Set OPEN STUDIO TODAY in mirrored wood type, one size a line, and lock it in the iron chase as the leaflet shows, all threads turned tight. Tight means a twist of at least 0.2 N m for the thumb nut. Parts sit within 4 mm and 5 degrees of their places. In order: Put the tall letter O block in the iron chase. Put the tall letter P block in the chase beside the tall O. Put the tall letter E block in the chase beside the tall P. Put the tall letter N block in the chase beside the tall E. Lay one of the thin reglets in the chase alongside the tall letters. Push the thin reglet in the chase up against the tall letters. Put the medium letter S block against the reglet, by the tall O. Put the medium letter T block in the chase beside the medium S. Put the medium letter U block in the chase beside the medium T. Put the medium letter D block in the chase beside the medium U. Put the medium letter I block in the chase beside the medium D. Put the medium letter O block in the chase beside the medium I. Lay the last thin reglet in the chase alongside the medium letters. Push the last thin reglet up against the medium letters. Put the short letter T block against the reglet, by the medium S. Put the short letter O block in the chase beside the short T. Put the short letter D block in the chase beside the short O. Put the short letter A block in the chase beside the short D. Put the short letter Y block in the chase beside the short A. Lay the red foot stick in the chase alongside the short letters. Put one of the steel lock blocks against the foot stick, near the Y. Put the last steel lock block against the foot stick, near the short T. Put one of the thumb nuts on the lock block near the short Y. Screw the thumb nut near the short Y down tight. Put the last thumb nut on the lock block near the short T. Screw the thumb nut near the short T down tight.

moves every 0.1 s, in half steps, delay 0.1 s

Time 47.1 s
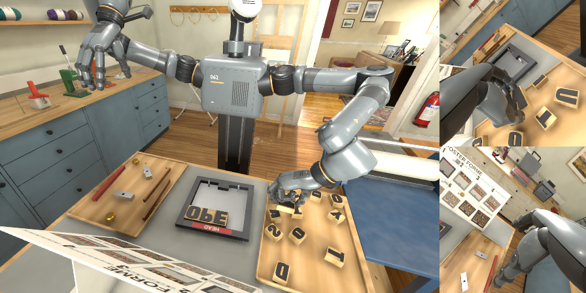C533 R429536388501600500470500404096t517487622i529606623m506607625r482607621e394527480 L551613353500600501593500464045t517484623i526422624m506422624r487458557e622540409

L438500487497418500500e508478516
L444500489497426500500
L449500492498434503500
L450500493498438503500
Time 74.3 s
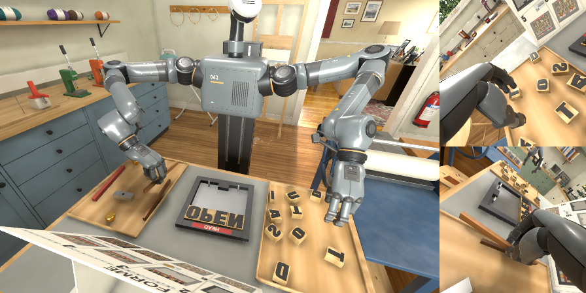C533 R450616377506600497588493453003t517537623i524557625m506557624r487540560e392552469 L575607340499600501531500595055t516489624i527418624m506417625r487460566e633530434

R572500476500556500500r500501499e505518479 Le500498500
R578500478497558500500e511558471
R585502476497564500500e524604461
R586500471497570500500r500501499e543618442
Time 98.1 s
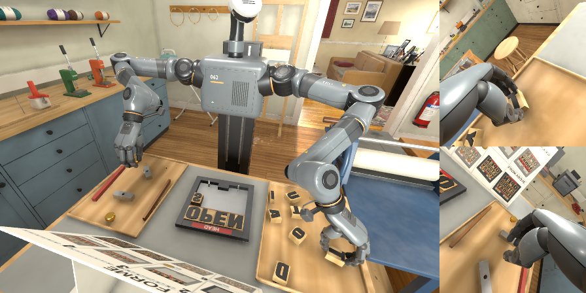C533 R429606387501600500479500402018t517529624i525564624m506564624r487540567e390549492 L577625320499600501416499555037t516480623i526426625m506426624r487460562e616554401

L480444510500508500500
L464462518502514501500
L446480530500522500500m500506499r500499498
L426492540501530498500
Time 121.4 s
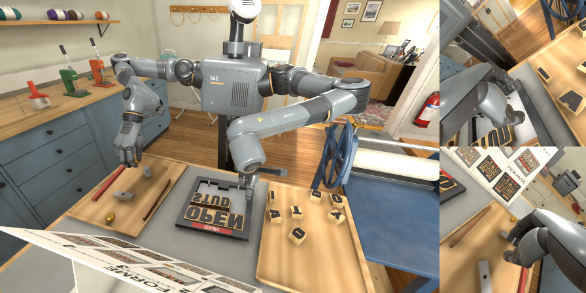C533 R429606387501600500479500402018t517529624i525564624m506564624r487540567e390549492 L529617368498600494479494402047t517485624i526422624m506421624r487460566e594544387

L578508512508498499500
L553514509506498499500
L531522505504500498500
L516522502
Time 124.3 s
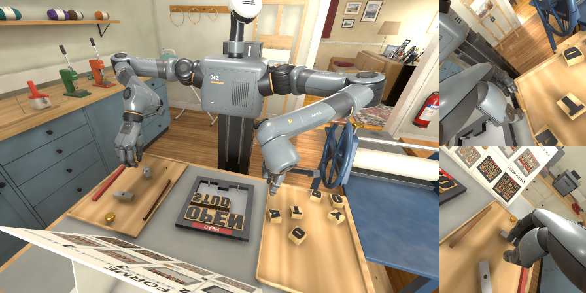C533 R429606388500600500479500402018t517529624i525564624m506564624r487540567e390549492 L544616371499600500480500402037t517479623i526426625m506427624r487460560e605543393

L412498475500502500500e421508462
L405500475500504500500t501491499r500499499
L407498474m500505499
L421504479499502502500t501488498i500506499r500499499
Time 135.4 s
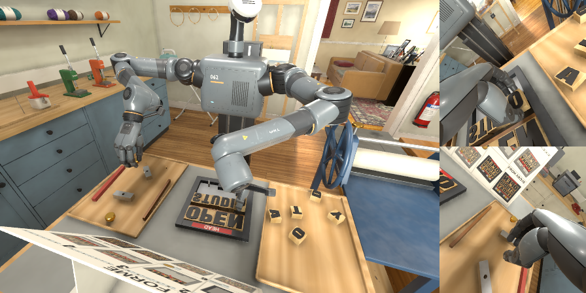C533 R429606388501600500479500402018t517529624i525564624m506564624r487540567e390549492 L518623360500600499478499402037t517480623i526427625m506427624r487458557e580551383

L502512504488500503500
L502512507485500504500
L501510508485500504500
L501506506490500503500
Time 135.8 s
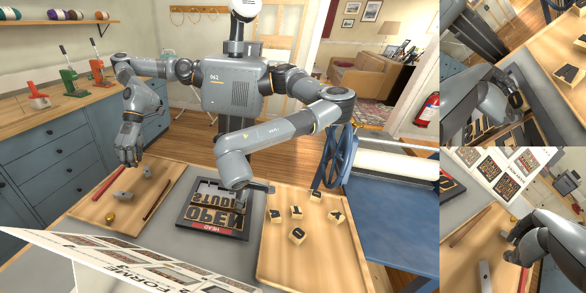C533 R429606388501600500479500402018t517529624i525564624m506564624r487540567e390549492 L518626361498600491478491403037t517480623i526427625m506427624r487458557e582551383

L500500500496500502500
hold
L500500500
R501500498t500501500i500499501m500499501 Lt500490498i500505499m500505499
R505502494497490500500t500505499i500500501m500499500 Lt500497500i500502500m500502500
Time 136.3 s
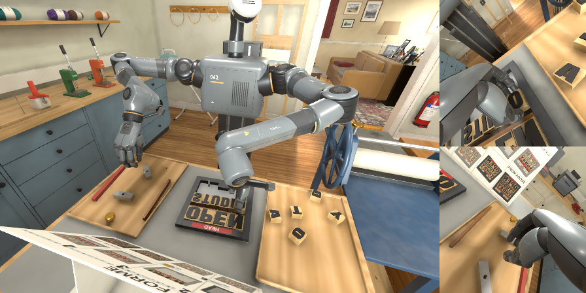C533 R429606387501600500479500402018t517529624i525564624m506564624r487540567e390549492 L518626361497599488478487403037t516480623i526427625m506427624r487458557e584550384

R511506485494476501500t500501499i500499500m500499500 Lt500501500i500499500m500499500
R517512473492454501500 L500498500i500499500m500499500
R526518462488434499500t500499500 Lt500501500i500498500m500498500
R529518454487424498500 Lt500502500i500497500m500498500
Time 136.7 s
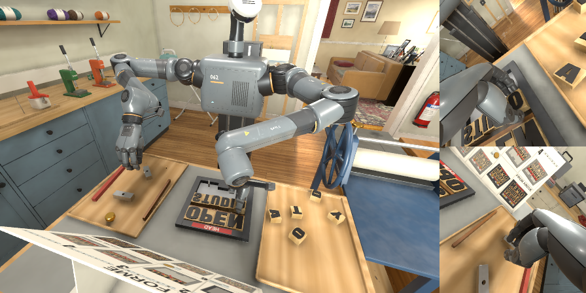C533 R431608384500600497497497400015t517531623i525563625m506563624r487540567e389550491 L518626361497599488478487403040t516482623i526426625m506425624r486458557e584550384

R528518451488424496500 Lt500503500i500497500m500497500
R526518452488426493500 Li500497500r500501502
R526518452489426492500 L500498500t501501500r500501505
R527518453489426492500 L500488500r500502506
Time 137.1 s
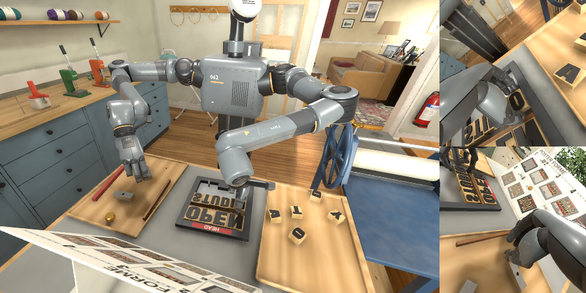C533 R437612374507599489550487414015t517531623i525563624m506563624r487540567e390555483 L518626361497599487478487403046t516485623i526422625m506422625r487458557e585550384

R530516450490422490500 L500472500r500501506
R527516453491426488500 L501452498r500501504
R524518461493436490500 L501430498r500500503e503462502
R519522474496454492500 L507426498500492500500
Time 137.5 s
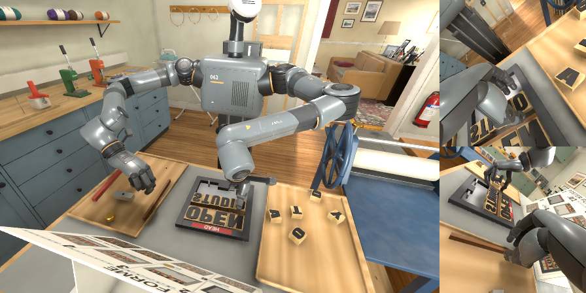C533 R443615364520597489586477454015t517531623i525563624m506563624r487540567e395568464 L518620361497599487478487403047t517485623i526421625m506422625r487460565e586548384

R511526485498474496500 L521438495501478498500
R505524494500488500500 L537460490503460500500
L553482482504442501500
R501502498 L565496476506426502500
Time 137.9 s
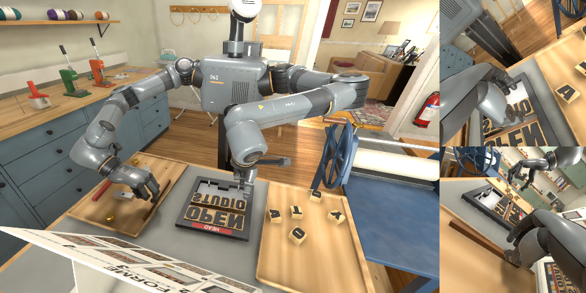C533 R446621360526596493593473476015t517531623i525563624m506563624r487540567e401574453 L522607360499599487494487401047t517485623i526421625m506422625r487460566e591541386

L576500471506416502500e573490536
R500500500500500500500 L583500469506410502500e579484548
L584500470505408504500e579484555
L584500470504408505500e575484563
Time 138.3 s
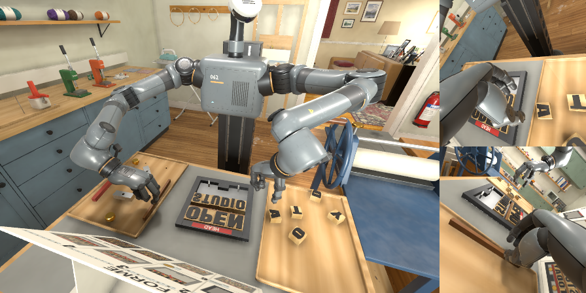C533 R446621359526596493593474476015t517531623i525563624m506563624r487540567e402574453 L538607354504600493552492415047t517485623i526421625m506422625r487460566e607539395

L587498470504406505500e571482569
L586498471504408505500e562482571
L584500470501408506500e556480573
L580500472501414506500
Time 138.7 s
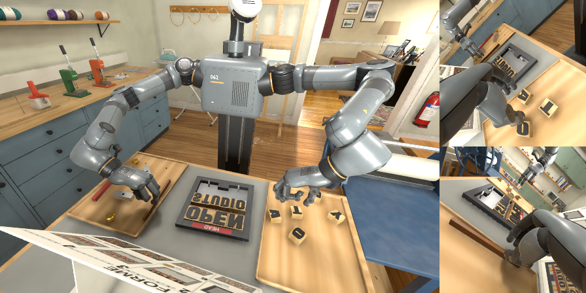C533 R447621360526596493593473476015t517531623i525563624m506563624r487540567e402574453 L556607348504600500595496469047t517485623i526421625m506422625r487460566e621536409

L572500476499424504500
L557500480498438503500
L539500487498456503500
L523502492499474502500
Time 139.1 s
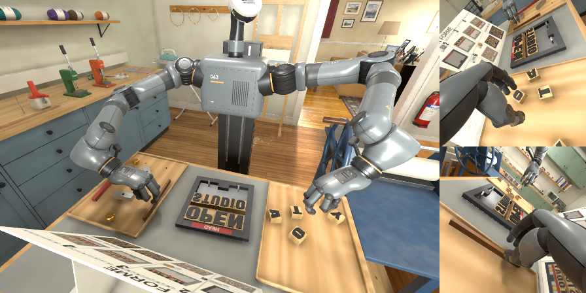C533 R447621360526596493593474476015t517531623i525563624m506563624r487540567e402574453 L571607342500600501597500526047t517485623i526421625m506422625r487460566e629532422

hold
L501500498500498500500
hold
hold
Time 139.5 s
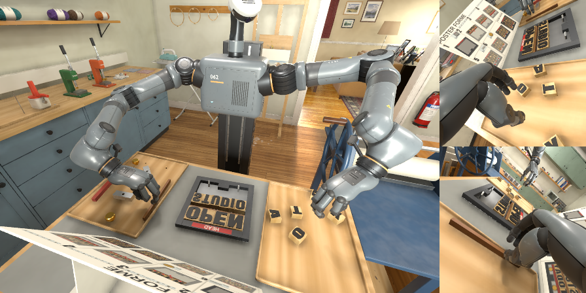C533 R446621360526596493593474476015t517531623i525563624m506563624r487540567e402574453 L574607341499600501593501537047t517485623i526421625m506422625r487460566e630532425

hold
R500502500
R499512502
R500524503
R502530501
R502530501
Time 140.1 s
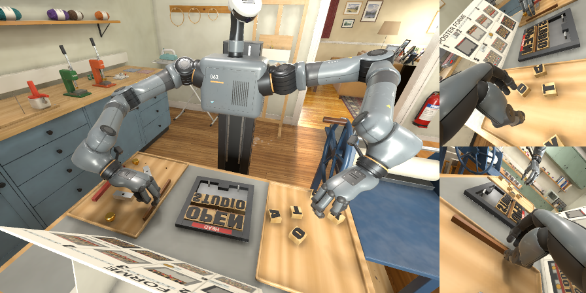C533 R447624360526596493593473476015t517531623i525563624m506563624r487540567e402575453 L574607341499600501593501537047t517485623i526421625m506422625r487460566e630532425

R499520502
hold
hold
Rt500498501
Rt500501500i500498500m500498500
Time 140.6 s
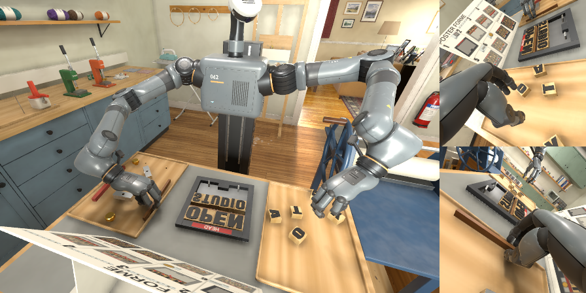C533 R446628360526596493593474476014t517532623i525563624m506563624r487540567e403577453 L574607341499600501593501537047t517485623i526421625m506422625r487460566e630532425

Rt500503500i500496500m500495500
Rt500504500i500496500
Ri500495500m500495500
Rt500503500i500495500m500495500
Rt500499500i500495500m500495500
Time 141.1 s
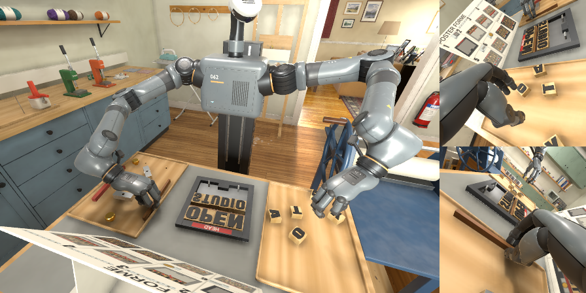C533 R447627360526596493593474476007t517535623i525559625m506559625r487540567e403577453 L574607341499600501593501537047t517485623i526421625m506422625r487460566e630532425

Rm500501500
Rt500506498i500496498m500497498
Rt501513496i500494497m500495497r500500497
Rt502517495i499492497m500492497
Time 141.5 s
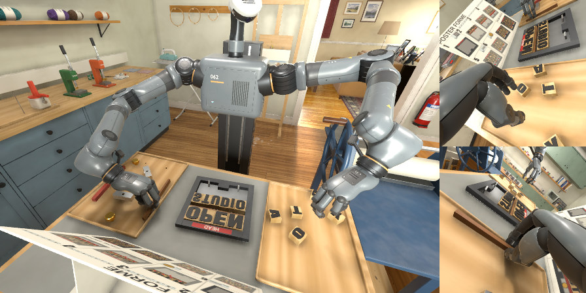C533 R447627360526596493593473476006t517535623i524557625m506557625r487540567e403577453 L574607341499600501593501537047t517485623i526421625m506422625r487460566e630532425

R500498500t502515495m500493497r500500497
R500486500r500500497
R500470500i499492497r500500497
R504450501499502502500r500500497
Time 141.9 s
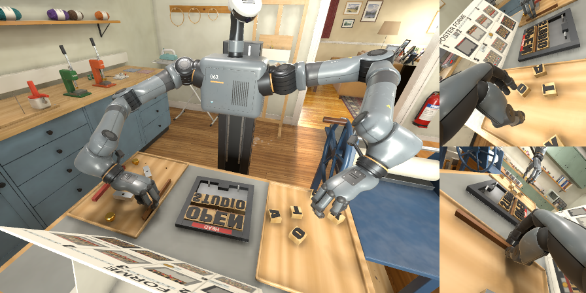C533 R446627360526596493593474476003t517537623i524557625m506556625r487540563e403576453 L574607341499600501593501537047t517485623i526421625m506422625r487460566e630532425

R510442503501508506500e483466510
R524454508507520515500r500501497
R541472512511534523500
R560484517513548527500
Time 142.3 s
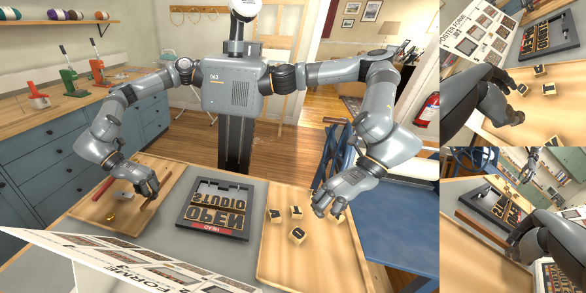C533 R449616361520598493593479469003t517537623i524556625m506556625r487541559e399570455 L574607341499600501593501537047t517485623i526421625m506422625r487460566e630532425

R572490521514556525500r500501498
R577494524515562521500
R581496525514568515500e511522485
R584498524510572510500e522546474
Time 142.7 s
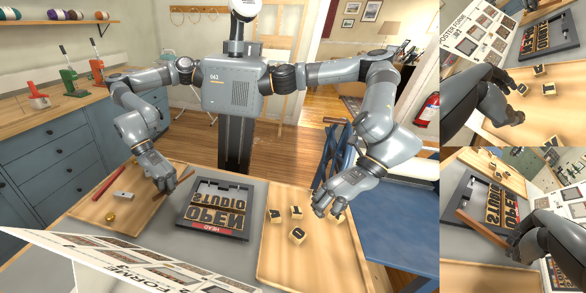C533 R462614365500600501575501434003t517537623i524556625m506556625r487542557e397562456 L574607341499600501593501537047t517485623i526421625m506422625r487460566e630532425

R590500526506580505500e534552460
R591500528502584501500e544550450
R592504530491584498500e555554446
R585508530483578500500
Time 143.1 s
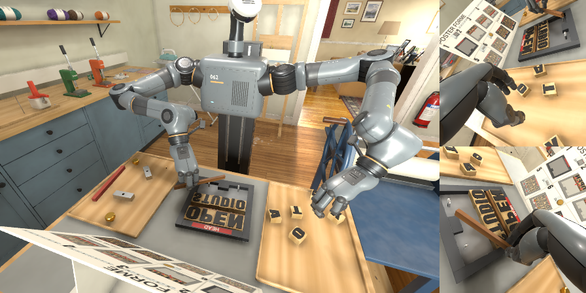C533 R481614372498600508528508404003t517537623i524556625m506556625r487542556e404572449 L574607341499600501593501537047t517485623i526421625m506422625r487460566e630532425

R568516525480562500500
R546526519482542501500
R525534511489524502500
R509530504
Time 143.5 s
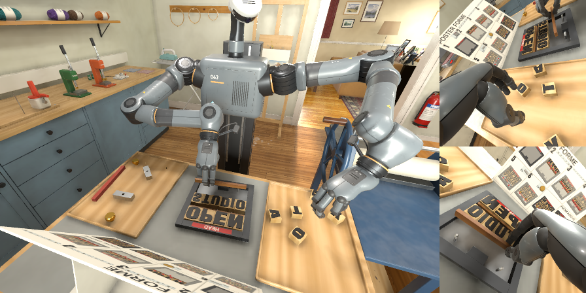C533 R496618377500600495482495402003t517537623i524556625m506556625r487542556e416583440 L574607341499600501593501537047t517485623i526421625m506422625r487460566e630532425

R502518501
R499506502500500500500
hold
R500500500
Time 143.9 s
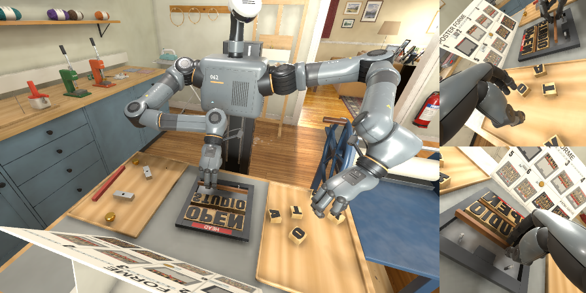C533 R497622377499600493478493403003t517537623i524556625m506556625r487542556e418586440 L574607341499600501593501537047t517485623i526421625m506422625r487460566e630532425

R500502500
R500508500501498506500
R503514500501496508500
R503514500499498504500
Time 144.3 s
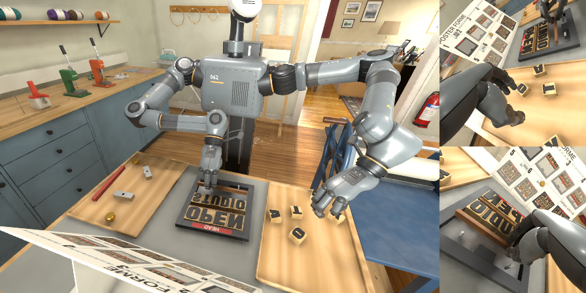C533 R497623377497600494479493402003t517537623i524556625m506556625r487542556e418586439 L574607341499600501593501537047t517485623i526421625m506422625r487460566e630532425

R503514500496500499500
R500514503494500498500
R499514502492498497500
R498514499494498495500e491500508
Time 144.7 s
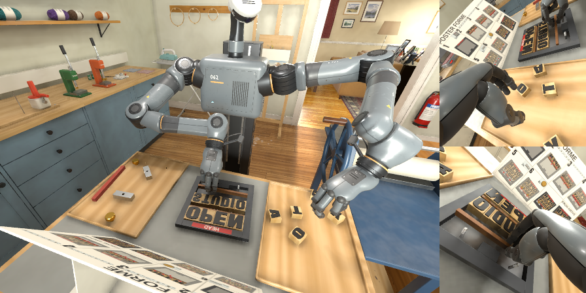C533 R497626377496599490480490403003t517537623i524556625m506556625r487542556e419587440 L574607341499600501593501537047t517485623i526421625m506422625r487460566e630532425

R498514496495500496500
R497506490
R498502489
R499500492
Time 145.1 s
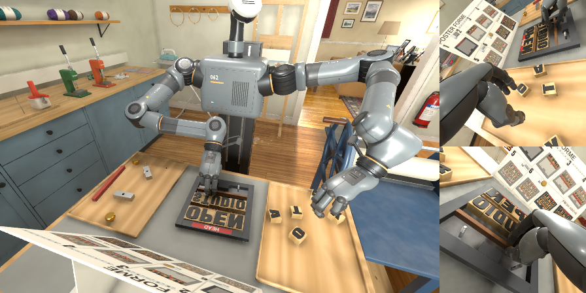C533 R496628376498599487480487403003t517537623i524556625m506556625r487542556e417587441 L574607341499600501593501537047t517485623i526421625m506422625r487460566e630532425

hold
hold
Rt502512496m500494497r500501500
Rt501506499i500497499m500497499
Rt500499500i500501500m500501500r500499500
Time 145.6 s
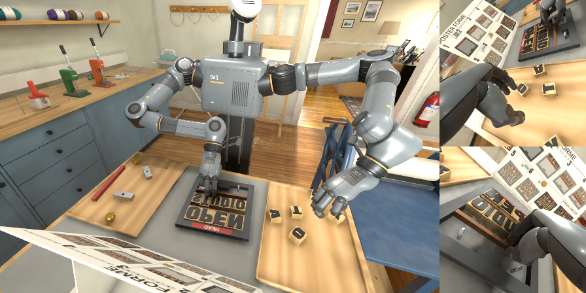C533 R496628375498599487480487403003t517537623i524556625m506556625r486543556e418587441 L574607341499600501593501537047t517485623i526421625m506422625r487460566e630532425

Rr500499500
R500500500t500499500i500502500m500502500
Rt500498500i500502500m500502500
Rt500497500i500504500m500504500
hold
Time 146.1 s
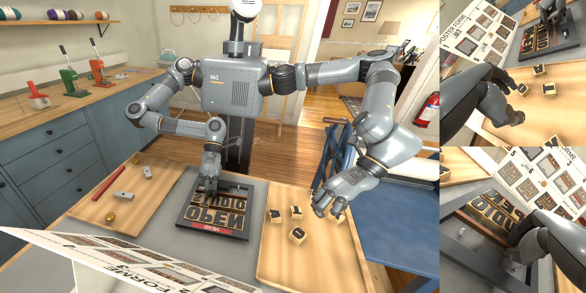C533 R496628375498599487480487403008t516534623i525559625m506559625r487542556e418587441 L574607341499600501593501537047t517485623i526421625m506422625r487460566e630532425

Rt500499500m500504500
hold
Rm500504501 L500500500
R498490499
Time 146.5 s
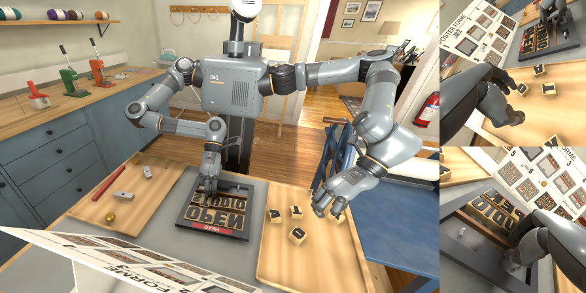C533 R496628375498599487480487403012t516532623i525562625m506560624r487542556e418587441 L574607341499600501593501537047t517485623i526421625m506422625r487460566e630532425

R498478499m500505502
R502472501503500500500m500504501
R504474505506500499500
R511478515511500498500i500501500m500499500r500499504
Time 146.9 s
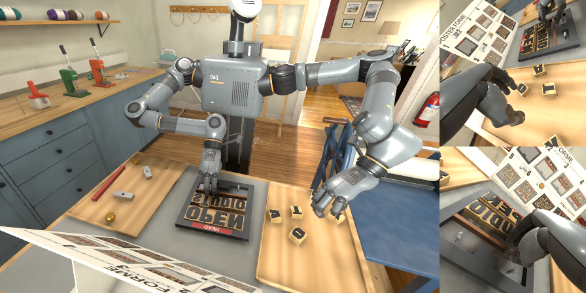C533 R496624375499599488480488403014t516532623i525562625m506564625r487542556e418586440 L574607341499600501593501537047t517485623i526421625m506422625r487460566e630532425

R518484526520500497500t500499500r500498506
R532482544532500494500r500498506e523498479
R547478564545502489500r500500506e535502473
R553474573553502489500e536488464
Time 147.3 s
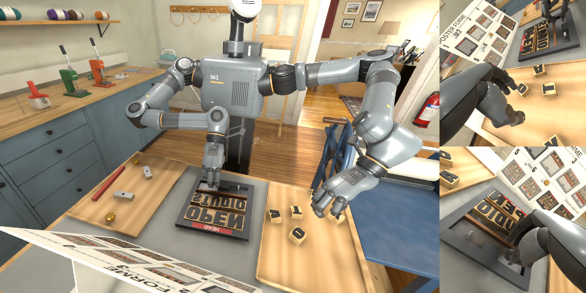C533 R501620382501600503480503402015t516532623i525563625m506563625r487540562e420586438 L574607341499600501593501537047t517485623i526421625m506422625r487460566e630532425

R554474575555500489500r500500503e528464459
R545478560546500492500e517454463
R529486541532500494500r500500501e509460474
R513492522518500496500e502474487
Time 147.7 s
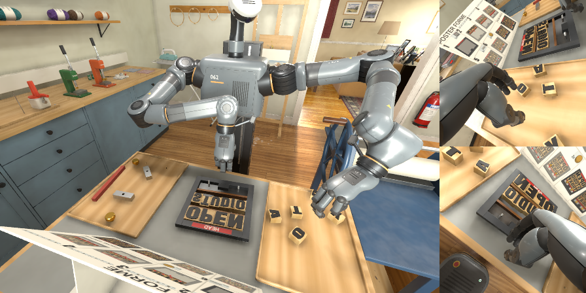C533 R512615398509592538480539410015t516531623i525563625m506563625r487540566e426580430 L574607341499600501593501537047t517485623i526421625m506422625r487460566e630532425

hold
R500500500
hold
hold
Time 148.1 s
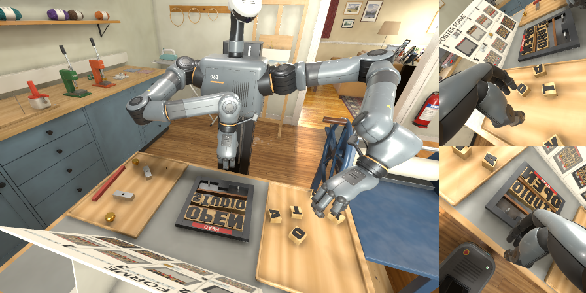C533 R513614401510588546481547414015t516531623i525563625m506563625r487540567e427577428 L574607341499600501593501537047t517485623i526421625m506422625r487460566e630532425

Rt508503500i501507501m500502500
Rt532516495i503532500m500514505r500499510
Rt548534482i506558489m500553501r499515539
Rt542548467i506562477m500569489r496561551
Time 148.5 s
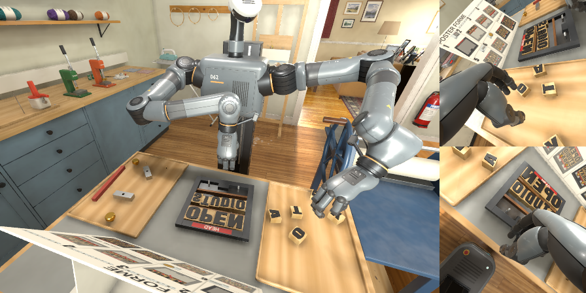C533 R513614401510588546481547414022t538540622i527584626m506573629r487539574e427577429 L574607341499600501593501537047t517485623i526421625m506422625r487460566e630532425

Rt514553458i505544475m500564475r491600519
Rt493540467i503522482m500538477r492587489
Rt486522483i501510490m500516488
Rt492508495m500507493
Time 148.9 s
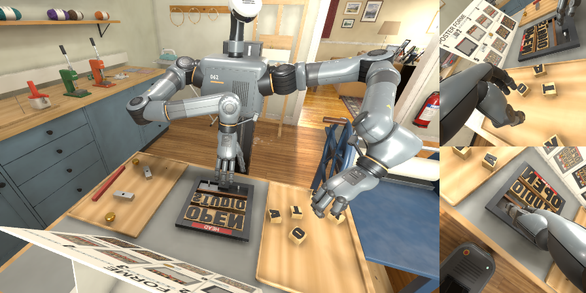C533 R513614401510588546481547414029t565598577i533639600m506648607r479638604e427577429 L574607341499600501593501537047t517485623i526421625m506422625r487460566e630532425

Rt496503498m500504496r500503496
R500510500i500501499e497490498
R500526500t498501500e492482497
R500534500e493488500
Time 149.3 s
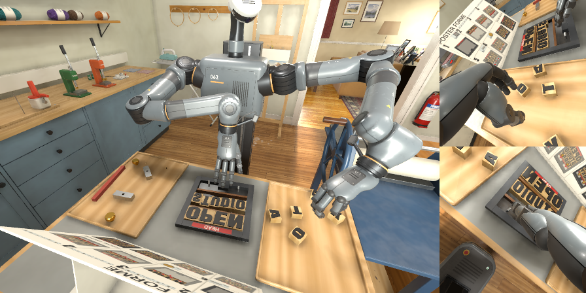C533 R514616401510588545481547414028t559603574i533642597m506653602r478644597e426576428 L574607341499600501593501537047t517485623i526421625m506422625r487460566e630532425

R500534500
R498526496
R497516490
R496506485
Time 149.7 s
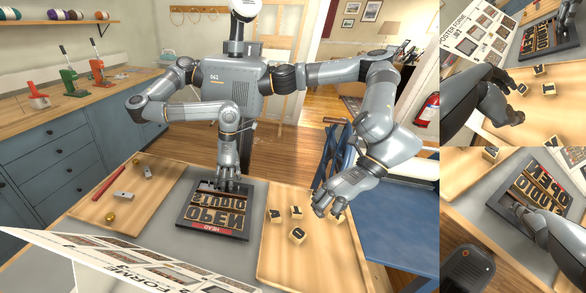C533 R513622400510588546481547414028t558603574i533643597m506653602r478644597e425575429 L574607341499600501593501537047t517485623i526421625m506422625r487460566e630532425

R496500482
R494500481m500501498
R495500479
R497500480m500500499
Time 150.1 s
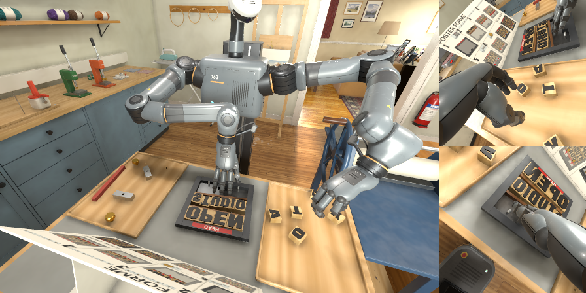C533 R512623396510588546481547414028t558603574i533643597m506653601r478644597e426575428 L574607341499600501593501537047t517485623i526421625m506422625r487460566e630532425

R496500482
R497500488m500499501
R498500493m500499502
R499498502
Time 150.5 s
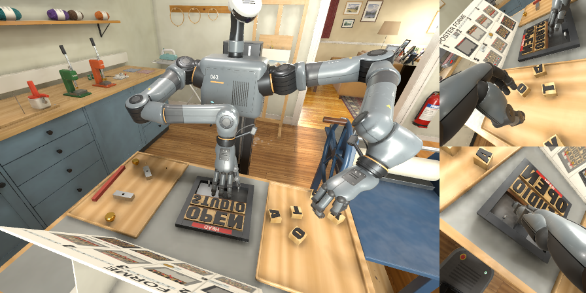C533 R512623393510588546481547414028t558603574i533643597m506652602r478644597e426575428 L574607341499600501593501537047t517485623i526421625m506422625r487460566e630532425

R502494511m500501500
R503486512m500501499
R503474510
R501466506m500502498
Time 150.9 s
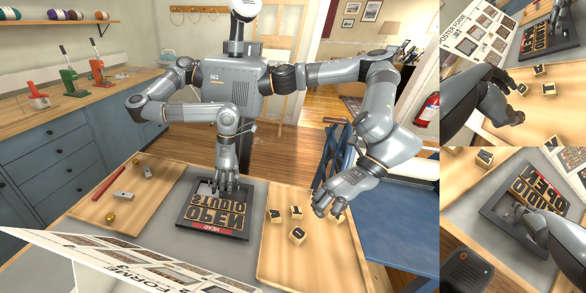C533 R512620395510589545481547414028t558603574i533643597m506652603r478644597e426575428 L574607341499600501593501537047t517485623i526421625m506422625r487460566e630532425

R501464506m500503497
R502474504
R499488502m500502497
Rm500500499
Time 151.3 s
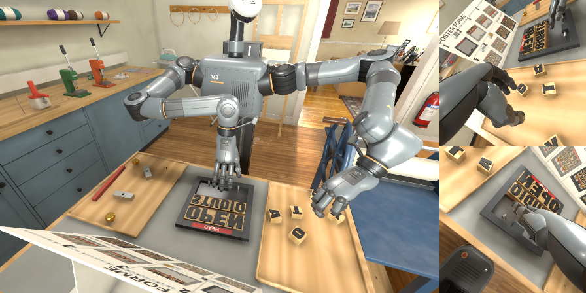C533 R512614396511589545481546413029t558603574i533643597m506654601r478644597e426572427 L574607341499600501593501537047t517485623i526421625m506422625r487460566e630532425

R500500500m500499501
hold
Rt505497501i500498503m500498502
Rt520477514i499490511m500491509r502486512
Rt519448532i498480518m500476517r506441523
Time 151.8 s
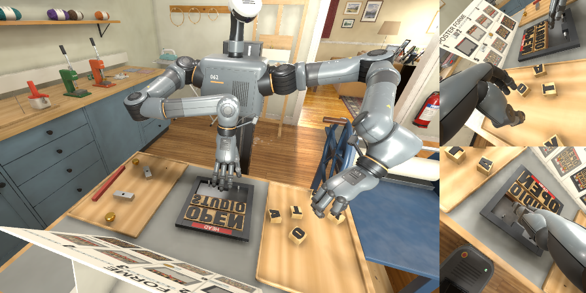C533 R512614396510588545481547414028t559602575i533642597m506653602r478644597e426572427 L574607341499600501593501537047t517485623i526421625m506422625r487460566e630532425

Rt493421544i497472520m500467519r508406497
Rt449411536i497474516m500468514r507419460
Rt445435518m500479507r503457453
Rt459463502i499492504m500488502
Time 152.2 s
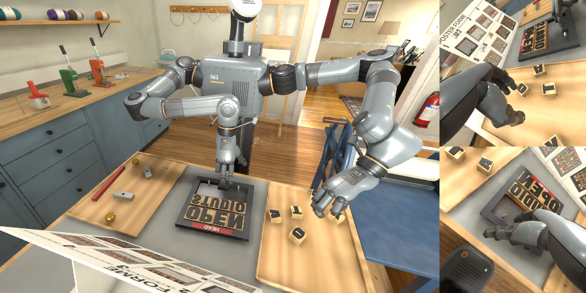C533 R512614396510588546481547414075t560525621i530614620m506619623r487550598e426572427 L574607341499600501593501537047t517485623i526421625m506422625r487460566e630532425

Rt483484496r500498493
Rt492498499i500498501m500497500r500500494 Lt500499500i500501500m500501500
R500490500t496507501i499494502m500493500 L494506508500506500500t500498500
R500474500t498514501i499489501m500488500 L487514518500516500500t500494500i500503500m500503500r500500499
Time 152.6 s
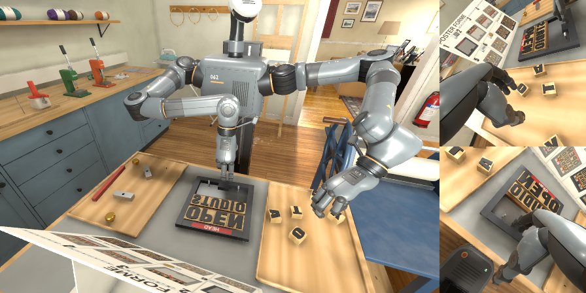C533 R512614396510588545481547414096t519489622i529606623m506607625r487540570e426572427 L574607341499600501593501537047t517485623i526422625m506422625r487460566e630532425

R490466500t499514501i499489501m500489500 L472528534500532500500t500497500i500503500r500500501
R478466499497500500500t499511500i499490500m500489500e480466503 L459540549500548500500t500496500r500500501
R462474497493500502500t500511500i499491500m500488500e465452511 L457544552500550500500t500501500
R445486497490500503500t500513500i499490500m500488500e451464526 L462540544500544500500t500501500
